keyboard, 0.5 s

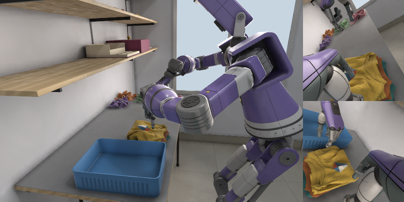R 46 363 1098, -3 100 -2, -88 -4 -47, 24, tips 15 20 124, 15 75 125, 6 43 74, -10 40 66. L -8 421 901, -1 100 2, 6 2 -100, 27, tips 15 -18 125, 15 -76 125, 6 -44 74, -10 -40 66. Base. Camera 569, -1 32 95, 100 3 0

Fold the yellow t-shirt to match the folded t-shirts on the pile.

L> a1 f35 w14 k1 e17
